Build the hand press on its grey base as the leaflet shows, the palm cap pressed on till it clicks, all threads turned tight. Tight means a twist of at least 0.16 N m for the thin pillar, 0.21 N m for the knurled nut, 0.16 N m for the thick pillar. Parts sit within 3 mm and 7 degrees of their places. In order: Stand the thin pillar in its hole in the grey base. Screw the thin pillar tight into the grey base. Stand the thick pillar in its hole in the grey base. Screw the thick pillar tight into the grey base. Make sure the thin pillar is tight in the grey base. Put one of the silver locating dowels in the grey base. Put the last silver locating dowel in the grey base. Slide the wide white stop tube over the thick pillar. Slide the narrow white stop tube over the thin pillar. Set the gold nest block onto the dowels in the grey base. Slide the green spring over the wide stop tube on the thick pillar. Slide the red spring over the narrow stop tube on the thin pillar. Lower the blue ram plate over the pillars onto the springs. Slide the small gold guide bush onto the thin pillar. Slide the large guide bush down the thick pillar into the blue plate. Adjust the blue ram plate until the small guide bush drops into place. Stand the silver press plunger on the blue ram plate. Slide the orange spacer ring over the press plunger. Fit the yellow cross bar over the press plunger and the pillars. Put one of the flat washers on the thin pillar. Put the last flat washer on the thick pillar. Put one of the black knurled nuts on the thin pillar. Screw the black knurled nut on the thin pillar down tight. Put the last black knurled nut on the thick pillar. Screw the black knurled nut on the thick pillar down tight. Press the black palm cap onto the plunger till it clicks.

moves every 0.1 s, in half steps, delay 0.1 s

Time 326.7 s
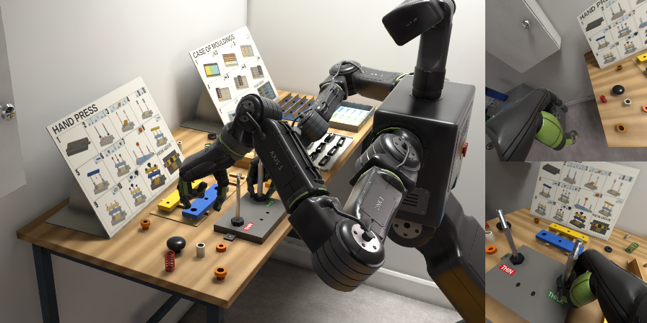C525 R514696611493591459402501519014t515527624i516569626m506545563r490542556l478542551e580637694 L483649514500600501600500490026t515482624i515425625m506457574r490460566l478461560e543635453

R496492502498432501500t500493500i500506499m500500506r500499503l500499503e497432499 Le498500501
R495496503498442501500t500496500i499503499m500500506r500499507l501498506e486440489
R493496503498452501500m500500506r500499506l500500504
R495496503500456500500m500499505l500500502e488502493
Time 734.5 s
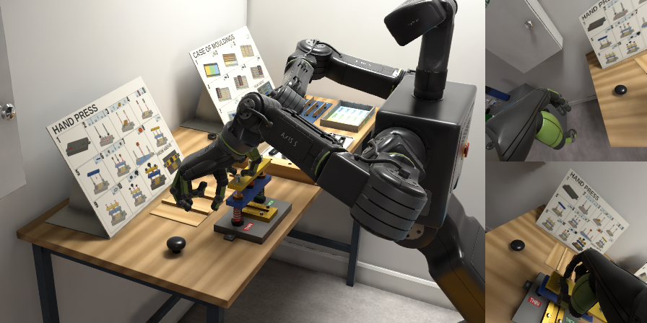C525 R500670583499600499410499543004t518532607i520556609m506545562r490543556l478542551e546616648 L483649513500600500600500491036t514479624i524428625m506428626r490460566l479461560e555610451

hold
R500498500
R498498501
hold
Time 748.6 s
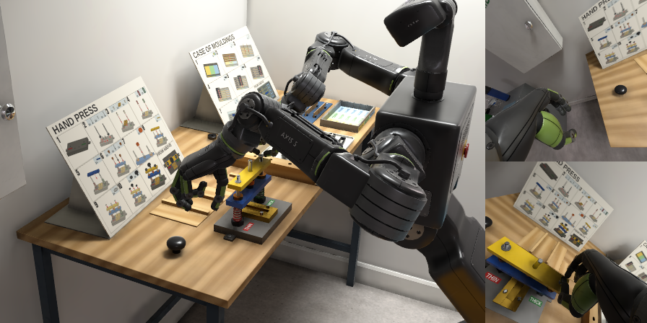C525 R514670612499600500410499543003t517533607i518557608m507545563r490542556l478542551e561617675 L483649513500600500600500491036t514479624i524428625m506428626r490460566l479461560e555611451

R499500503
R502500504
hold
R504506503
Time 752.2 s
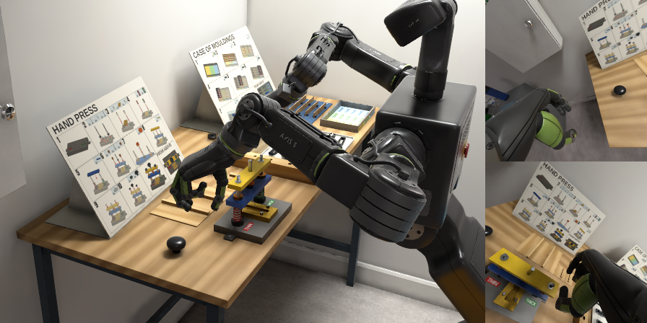C525 R514658612499600500410499543015t517526606i517568608m507544574r490540566l479539560e562611675 L482649514501600503600499491036t514479624i524428625m506428626r490460566l479461560e553614450

L486512526515496493500e463544502
R501496502 L484512536518498492500e454552506
L483512548518500492500e444556513
L481510559517500490500e434554524
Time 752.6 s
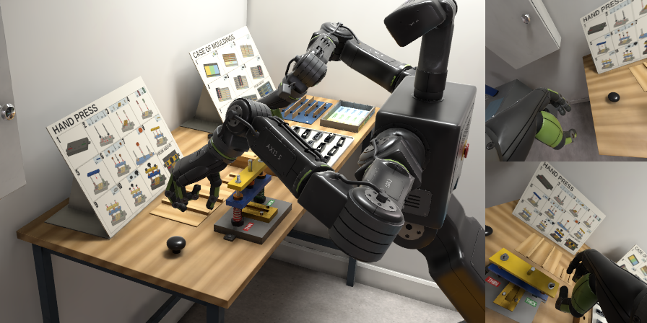C525 R514658612499600500410499543015t517526606i517568608m507544574r490540566l479539560e562610675 L479652521506599515600495493036t514479624i524428625m506428626r490460566l479461560e543624452

L481510573515502489500e426552535
Re499498498 L484504585513506490500e419542544
L487494596509508491500e413526556
L491484604504508494500e410514568
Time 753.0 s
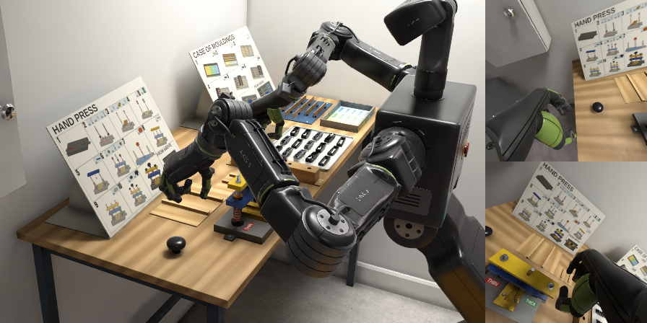C525 R514658612499600500410499543015t517526606i517568608m507544574r490540566l479539560e562610675 L475654537514596525599488490036t514479624i524428625m506428626r490460566l479461560e526633461

L497478607498510496500e413496578
L503472607496510500500e421482581
Re499502498 L508466602491508504500e430468588
L513462595487508506500e441458587
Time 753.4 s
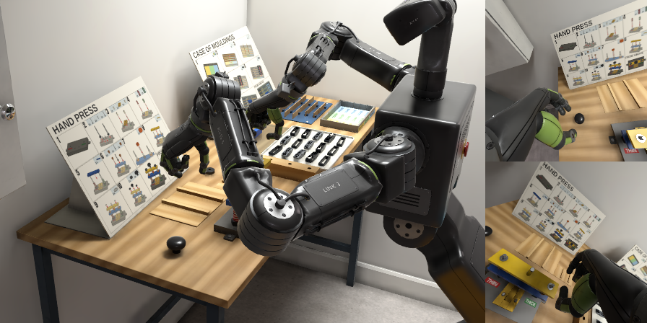C525 R514658612499600500410499543015t517526606i517568608m507544574r490540566l479539560e562610675 L474650559518596523598486483036t514479624i524428625m506428626r490460566l479461560e508630479

L516458587485506509500e454444585
L518458577484504512500e465444580
L520460566484502514500e476444573
L518464553485500516500e486446564
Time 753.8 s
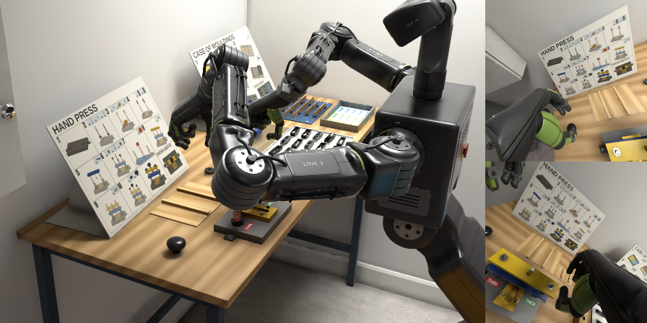C525 R514658612499600500410499543015t517526606i517568608m507544574r490540566l479539560e562610675 L477641577512599511598490480036t514479624i524428625m506428626r490460566l479461560e500618497

L516468543487500515500e492454554
L513472533490500511500e498460543
L511480524491498509500e500468533
L509486514494498507500e500480520
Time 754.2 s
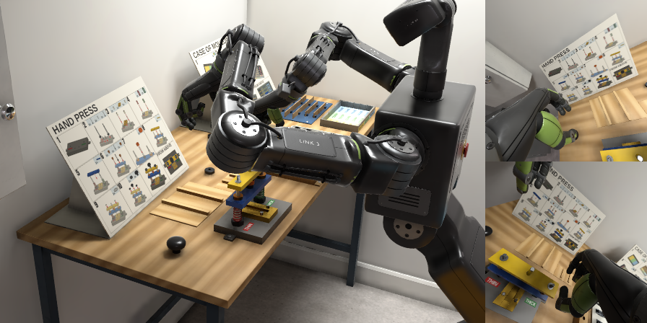C525 R514658612499600500410499543015t517526606i517568608m507544574r490540566l479539560e562610675 L479636585502600502598498481036t514479624i524428625m506428626r490460566l479461560e499609507

hold
hold
hold
hold
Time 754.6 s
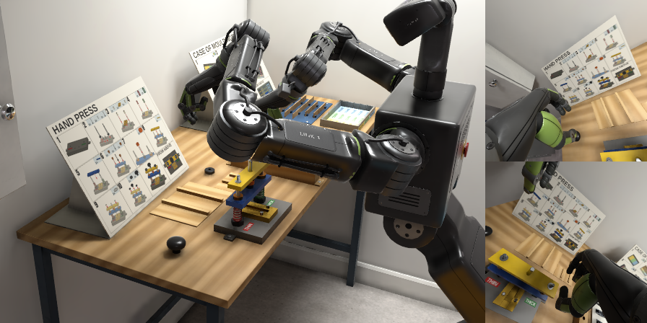C525 R514658612499600500410499543015t517526606i517568608m507544574r490540566l479539560e562610675 L480635586500600500598500482036t514479624i524428625m506428626r490460566l479461560e499608508

hold
L505496502
L507496501
hold
hold
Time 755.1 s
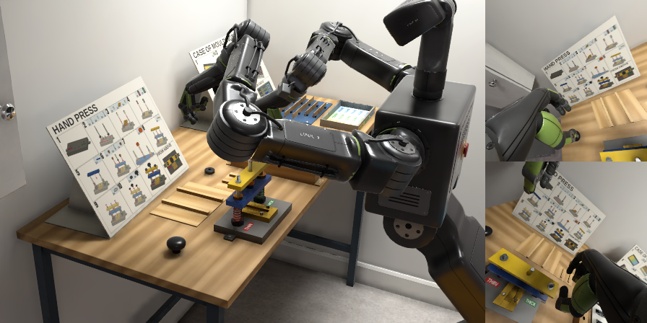C525 R514658612499600500410499543015t517526606i517568608m507544574r490540566l479539560e562610675 L480634586500600500598500482036t514479624i524428625m506428626r490460566l479461560e499608508

R509470509 Lt501502500i500498500m500497500
R518446525500502500500 Lt501504500i500496500m500496500
R540454558500506500500 Li500496500
R562480590500510500500
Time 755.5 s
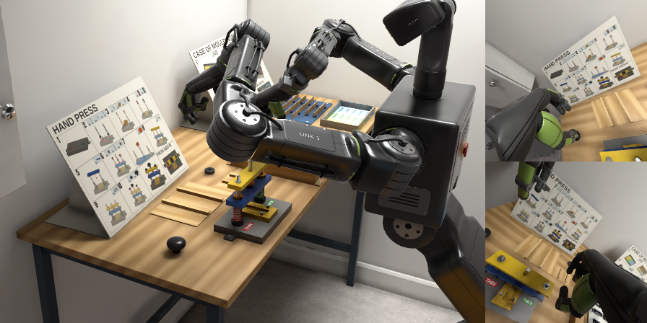C525 R516651616499600500410499544015t517526606i517568608m507544574r490540566l479539560e568607680 L480634586500600500598500482041t515481624i524425625m506425626r490460566l479461560e499608508

R572494608500512500500 Lt500501500
R573496609500512500500e612516576
R572496608499512498500
R571496606501510497500
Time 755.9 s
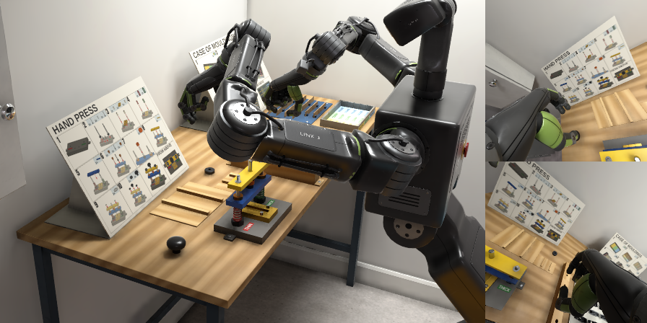C525 R531650639498600500415499552015t517526606i517568608m507544574r490540566l479539560e592611696 L480634586500600500598500482043t515482624i524424625m506424626r490460566l479461560e499608508

R570498604501510497500
R570496604500512500500
R571496606500512500500
R571496606501512497500
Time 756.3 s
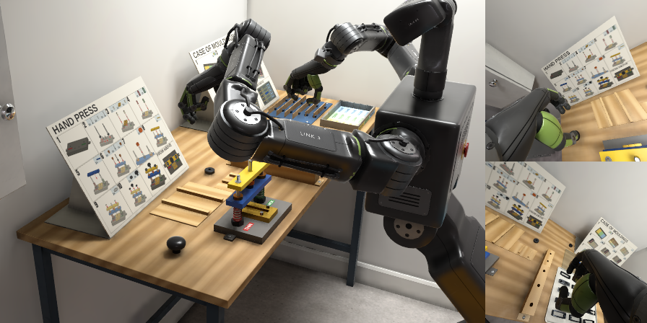C525 R545649661499600499419499559015t517526606i517568608m507544574r490540566l479539560e621620703 L480634586500600500598500482043t515483624i524424625m506424626r490460566l479461560e499608508

R570496604501512497500
R569496605500512500500
R569496607502512499500
R570496602502512499500
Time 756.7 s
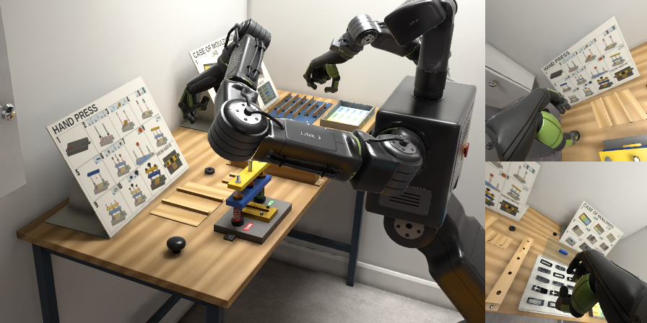C525 R560649685499600499424500565015t517526606i517568608m507544574r490540566l479539560e648629698 L480634586500600500598500482043t515483624i524424625m506424626r490460566l479461560e499608508

R559496585502510499500
R546496565502508499500 L501502502
R523496536e523512487 L498518525
Re505508497 L496540553
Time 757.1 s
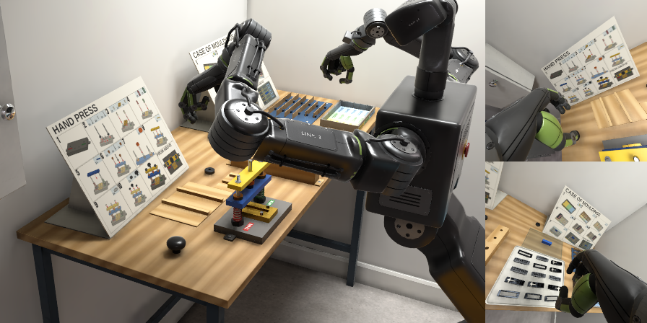C525 R572648702500600500429500570015t517526606i517568608m507544574r490540566l479539560e659632693 L481635587500600500598500482043t515483624i524424625m506424626r490460566l479461560e499609510

R500498500500500500500 L497560579
L497570594
L498576600e489526591
Re498502501 L498576600e497526592
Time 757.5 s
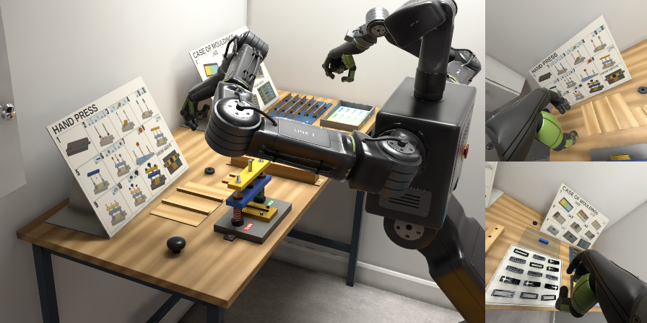C525 R572648703500600500429500570015t517526606i517568608m507544574r490540566l479539560e659632693 L480648605501600499598499482044t515483624i524424625m506424626r490460566l479461560e496614527

L498576600e504530598
L498578600e510538597
L498574600e518538600
L497574598
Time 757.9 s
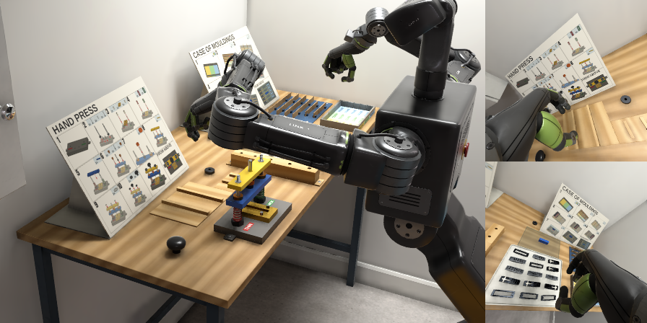C525 R572648703500600500429500570015t517526606i517568608m507544574r490540566l479539560e659633693 L480665627501600499598499482044t515483624i524424625m506424626r490460566l479461560e498621548

L498574600
L498576600
L497578598
L497578589
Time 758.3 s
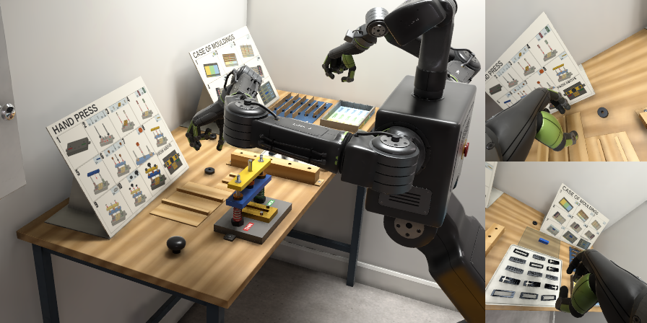C525 R572648703500600500429500570015t517526606i517568608m507544574r490540566l479539560e659633693 L479682649501600499598499481044t515483624i524424625m506424626r490460566l479461560e508631570

L499568555
R500496496 L499554521502500504500
L496534502
L498516496
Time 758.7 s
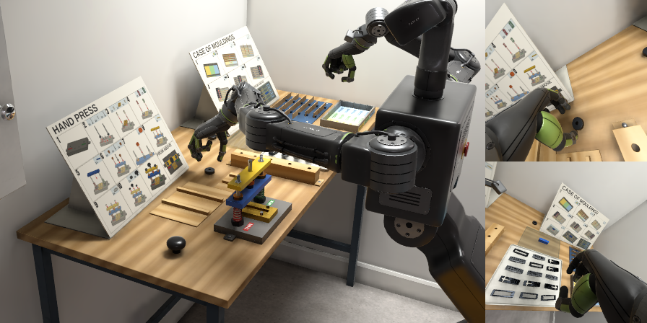C525 R572648703500600500429500570015t517526606i517568608m507544574r490540566l479539560e659632693 L479696660500600499598500481044t515483624i524424625m506424626r490460566l479461560e515639579

hold
hold
hold
hold
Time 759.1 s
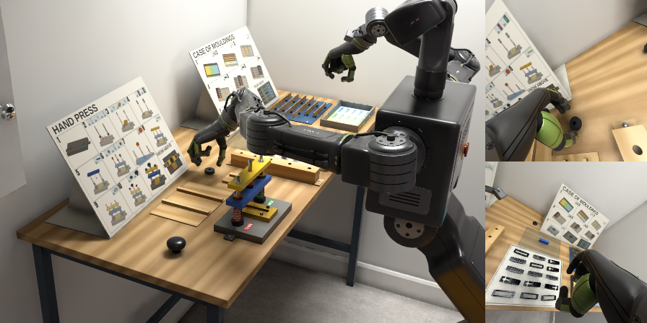C525 R572648703500600500429500570015t517526606i517568608m507544574r490540566l479539560e659633693 L479697660500600500598500481044t515483624i524424625m506424626r490460566l479461560e515639579

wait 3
R500496496 L500496496
R499496494 L499496494
hold
hold
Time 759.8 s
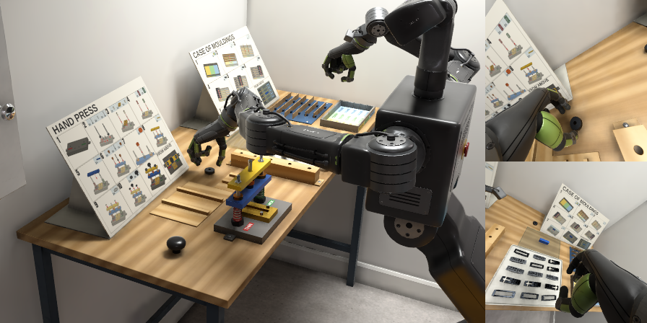C525 R572648702500600500429500570015t517526606i517568608m507544574r490540566l479539560e659632694 L479697660500600500598500481044t515483624i524424625m506424626r490460566l479461560e515639578

hold
L504510498
L507522497
L507528497502498499500
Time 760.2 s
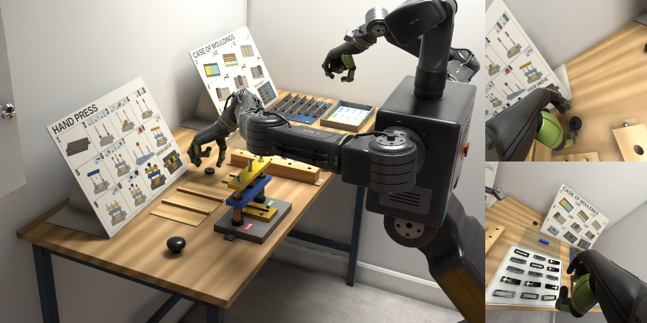C525 R572648702500600500429500570015t517526606i517568608m507544574r490540566l479539560e659632694 L480700660500600500598500481044t515483624i524424625m506424626r490460566l479461560e515641578

L503524496
L501514497500500500500
hold
hold
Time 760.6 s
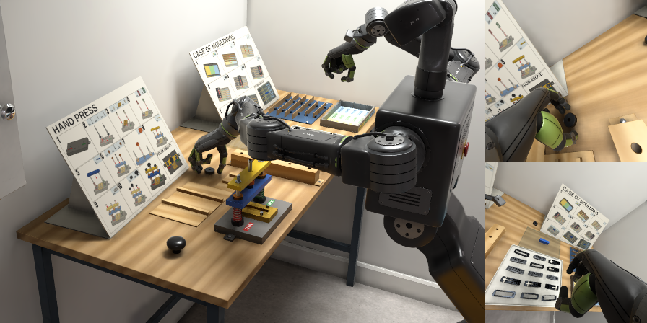C525 R572648702500600500429500570015t517526606i517568608m507544574r490540566l479539560e659632694 L480703660500600500598500482044t515483624i524424625m506424626r490460566l479461560e516643578

L501498497t500495500i500505500m500506500
hold
Lt500495500i500505500m500506500
Lt500496500i500505500m500506500
Lt500496500i500505500m500506500
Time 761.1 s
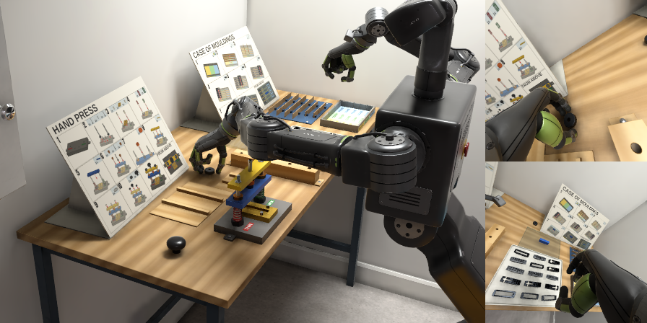C525 R572648702500600500429500570015t517526606i517568608m507544574r490540566l479539560e659632694 L480703660500600500598500482033t515478624i524429625m506430626r490460566l479461560e516643579

Li500505500m500506500
Lt500496500i500505500m500506500
Lt500501500i500505500m500501499
Lt500498500i500501500m500502499
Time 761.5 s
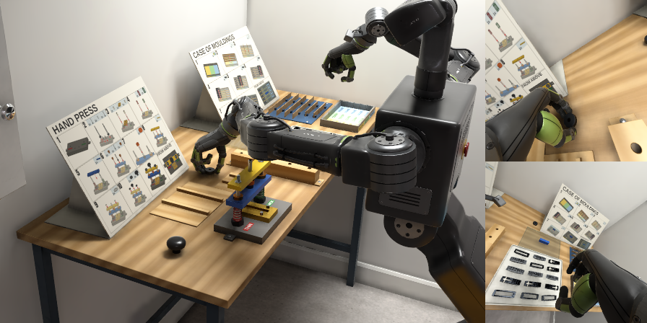C525 R572648702500600500429500570015t517526606i517568608m507544574r490540566l479539560e659632694 L480703660500600500598500482025t515475625i524434626m506436626r490460566l479461560e516643579

Lt500490498i499503499m500505498r500500498l500500499
Lt501483496i499505498m500507497r500500497l501500497
Lt501487497m500506498
Lt501487497i499507498m500507498r500500497l501499497
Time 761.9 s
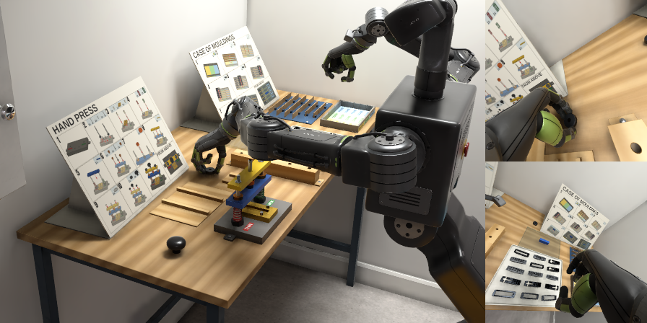C525 R572648702500600500429500570015t517526606i517568608m507544574r490540566l479539560e659632694 L480703660500600500598500482022t515473624i524435625m506437625r490460564l479461558e516643579

Lr500500497l501500497
hold
Lt501486496m500507497r500500497l500500498
Li499507498l500500498
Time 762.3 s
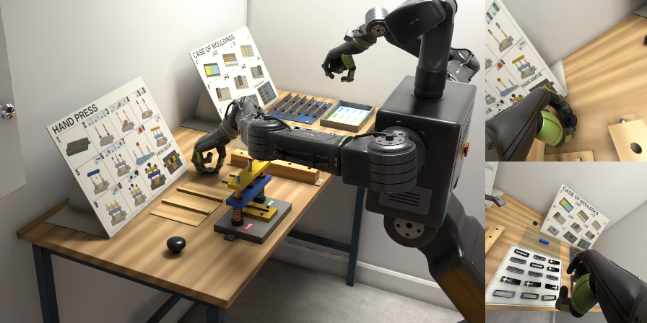C525 R572648702500600500429500570015t517526606i517568608m507544574r490540566l479539560e659632694 L480703660500600500598500482022t515473624i524435625m506438626r490460560l479460554e516643579

L501496497t501485496r500499497l500500498
L501486497i499508498m500508497l500499498
L503472496
L503456492t501485496r499499498
L505446482t501484496l500499499
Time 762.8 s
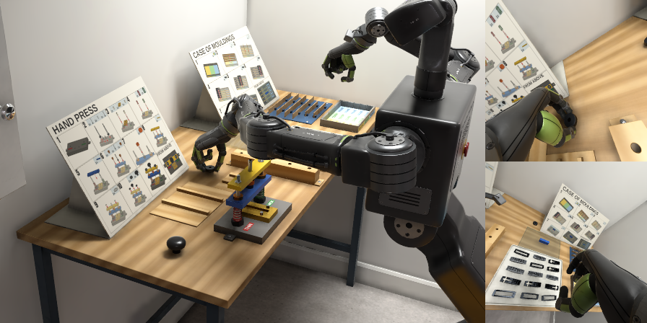C525 R572648702500600500429500570015t517526606i517568608m507544574r490540566l479539560e659632694 L480700659500600500598500482022t515473624i524435625m506438625r490459557l479460552e514640578

L511442453
L520444425t501483495i499509497m500509496r500498499l500499499
L525442402
L529440392
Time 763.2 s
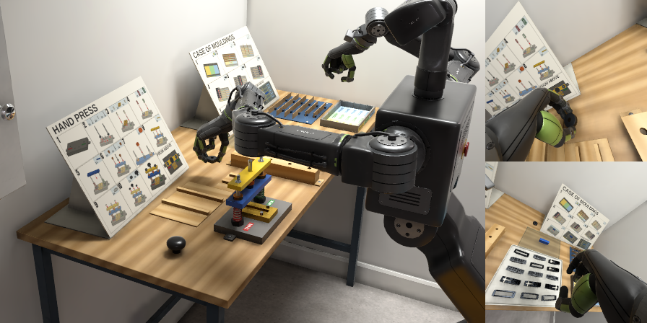C525 R572648702500600500429500570015t517526606i517568608m507544574r490540566l479539560e659632694 L483688648499600501598501482021t515473624i524436625m507438625r490458556l478458551e504634563

L531438386i498508498
L533440385
L533438385e476464405
L533440385
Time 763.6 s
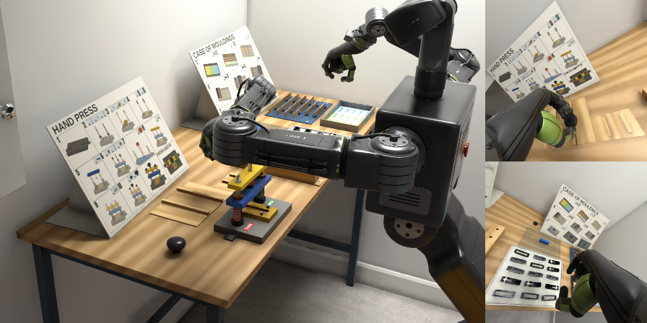C525 R572648702500600500429500570015t517526606i517568608m507544574r490540566l479539560e658633694 L489675625499600501598501482021t515473624i524435625m507438625r490457556l478458551e496628541

L531438386e490454403
L531436386e499444403
L530438385e511434400
L533442385e519444399
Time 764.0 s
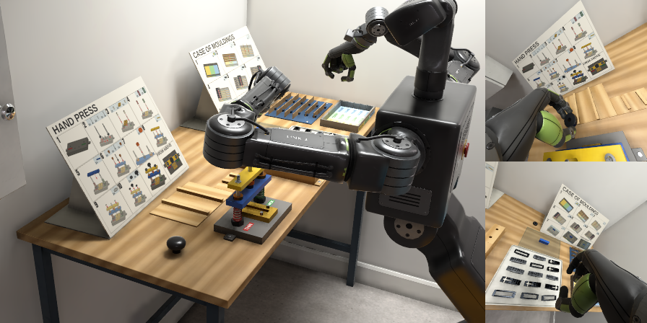C525 R572648702500600500429500570015t517526606i517568608m507544574r490540566l479539560e659633693 L495663601499600501598501482021t515473624i524435625m507438625r490457556l478458551e495617520

L527468406t502483495e518472415
L518510434e511504442
L508530465
L503526488
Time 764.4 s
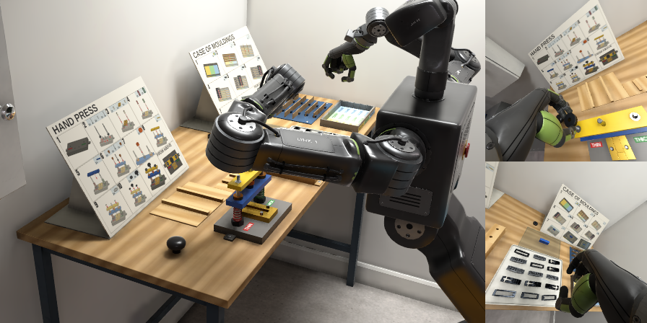C525 R572648702500600500429500570015t517526606i517568608m507544574r490540566l479539560e659633693 L500659583499600501598501482021t516473624i524435625m507438625r490457556l478458551e498616506

L501516497
L499506498
hold
hold
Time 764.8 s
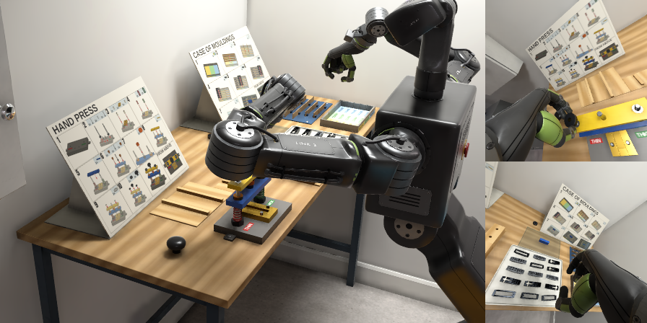C525 R572648702500600500429500570015t517526606i517568608m507544574r490540566l479539560e659633693 L500662583500600500598500482021t516473624i524435625m507438625r490457556l478458551e498617506

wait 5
L499500498
hold
hold
L501500497
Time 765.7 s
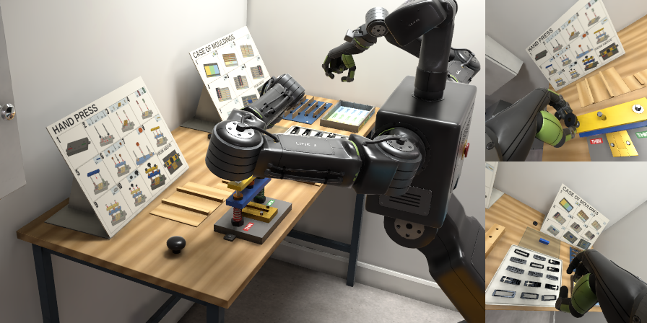C525 R572648702500600500429500570015t517526606i517568608m507544574r490540566l479539560e659633693 L500663583500600500598500482021t516473624i524435625m507438625r490457556l478458551e498617506

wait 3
L502500495
L502504495
L502508495
L501510497
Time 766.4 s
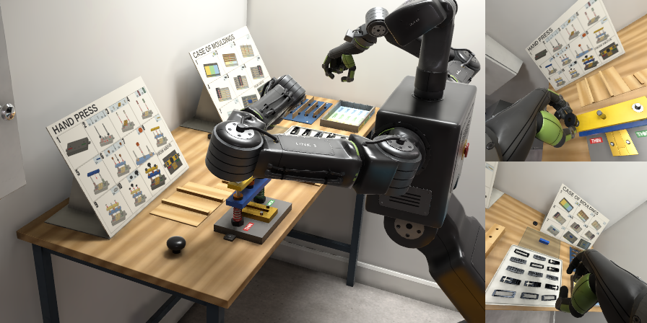C525 R572648702500600500429500570015t517526606i517568608m507544574r490540566l479539560e659633693 L500664582500600500598500482021t516473624i524435625m507438625r490457556l478458551e498618506

L499510498
L499510498
L501498497
Lm499507498
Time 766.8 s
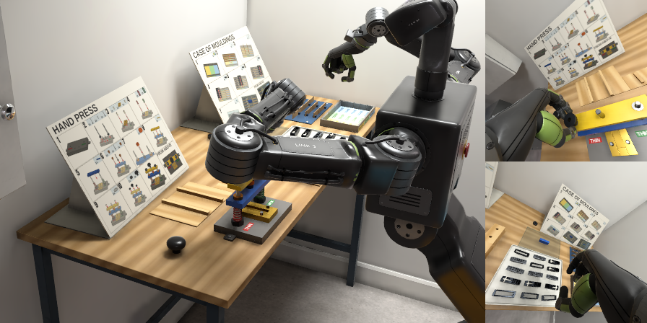C525 R572648702500600500429500570015t517526606i517568608m507544574r490540566l479539560e659633693 L501665583500600500598500482021t516474624i524436625m507439625r490457556l478458551e498618506

hold
hold
hold
hold
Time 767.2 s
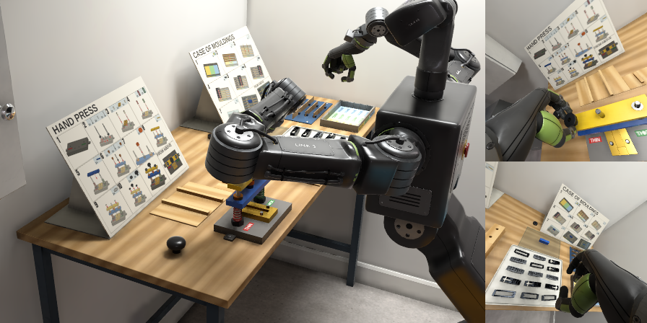C525 R572648702500600500429500570015t517526606i517568608m507544574r490540566l479539560e659633693 L501665582500600500598500482021t516473624i524435625m506438625r490457556l478458551e498618506

hold
L499496498
L499494498
L496494497503500501500
L496498495504500503500
L497500495
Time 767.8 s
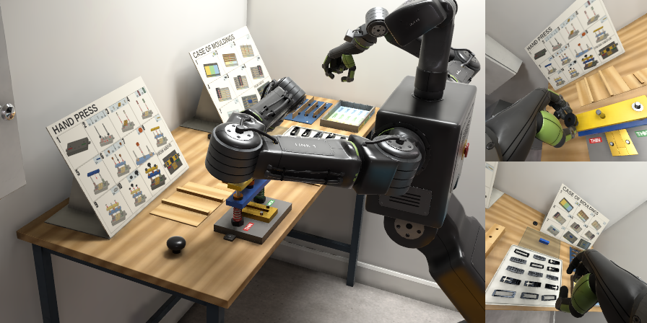C525 R572648702500600500429500570015t517526606i517568608m507544574r490540566l479539560e659633693 L500664583500600501598501482021t516473624i524435625m506438625r490457556l478458551e498618505

L499502494
L498500496
L498500501
hold
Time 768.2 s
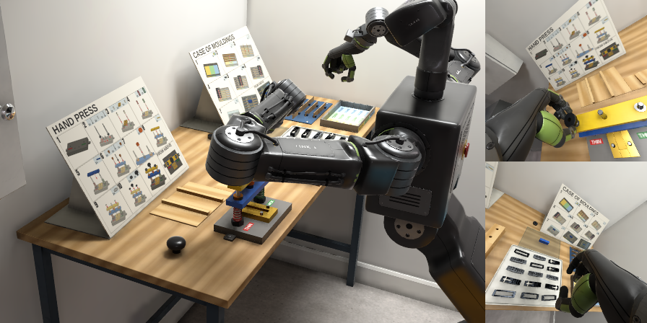C525 R572648702500600500429500570015t517526606i517568608m507544574r490540566l479539560e659633693 L500664582499600502598501482021t516473624i524435625m506438625r490457556l478458551e498619505

L503500501
hold
L503498496
L502500495
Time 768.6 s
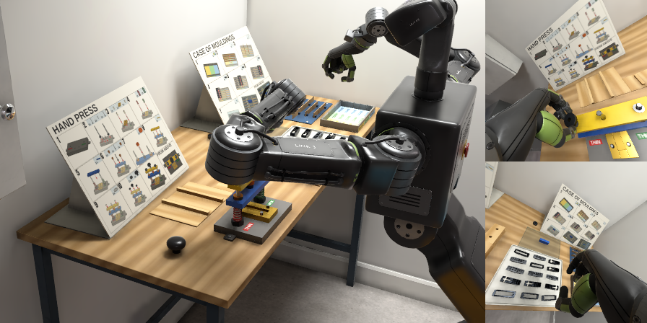C525 R572648702500600500429500570015t517526606i517568608m507544574r490540566l479539560e659633693 L500665583499600502598501482021t516473624i524435625m506438625r490457556l478458551e498619505

L501500493
L497500495
L496500497
hold
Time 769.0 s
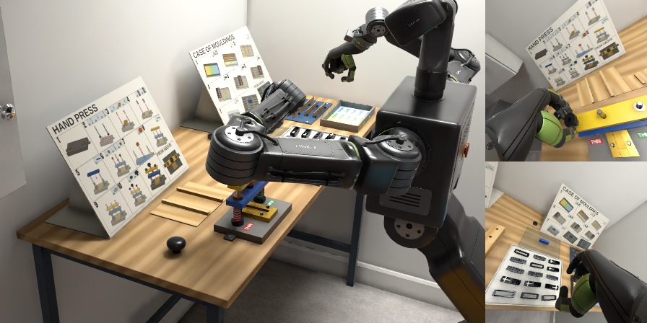C525 R572648702500600500429500570015t517526606i517568608m507544574r490540566l479539560e659633693 L500665582499600502598501482021t516473624i524435625m506438625r490457556l478458551e498619504

L499500503t500483496m500508497
L501500502
hold
L501500497
